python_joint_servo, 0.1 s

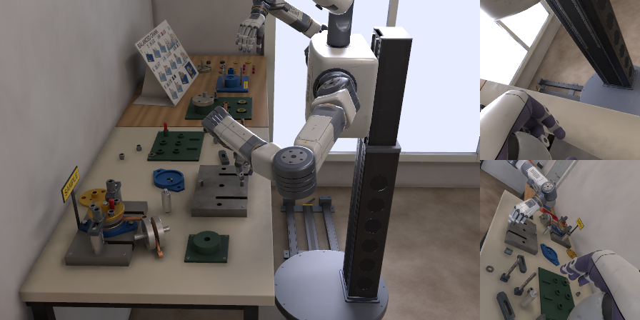R joints 129 105 -95 123 139 -81 -40, 312 -326 281, 11 29 -95, 33 89 31, 96, tips 15 -12 123, 21 106 124, 4 106 125, -13 107 122, -28 104 102. L joints 64 68 -70 125 114 -83 -76, 324 214 58, 3 3 -100, 64 77 4, 13, tips 18 -27 124, 15 -68 125, 6 -43 74, -10 -41 66, -21 -39 60. Torso joints 644. Camera 279 1551 842, 4 -88 -48, -100 -4 -1
right.servo_j([2.246, 1.830, -1.661, 2.144, 2.420, -1.421, -0.692])
right.gripper.move(0.096)
right.move_thumb(0.015, -0.012, 0.123)
right.move_index(0.021, 0.106, 0.124)
right.move_middle(0.004, 0.106, 0.125)
right.move_ring(-0.013, 0.107, 0.122)
right.move_little(-0.028, 0.104, 0.102)
left.servo_j([1.120, 1.188, -1.223, 2.189, 1.984, -1.443, -1.320])
left.gripper.move(0.013)
left.move_thumb(0.018, -0.027, 0.124)
left.move_index(0.015, -0.068, 0.125)
left.move_middle(0.006, -0.043, 0.074)
left.move_ring(-0.010, -0.041, 0.066)
left.move_little(-0.021, -0.039, 0.060)
torso.move(0.644)

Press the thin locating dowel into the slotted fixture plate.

right.servo_j([2.246, 1.819, -1.661, 2.138, 2.420, -1.419, -0.688])
left.servo_j([1.100, 1.188, -1.225, 2.162, 2.010, -1.435, -1.361])
left.gripper.move(0.017)
left.move_thumb(0.008, -0.023, 0.126)
left.move_middle(0.006, -0.044, 0.074)
torso.move(0.642)
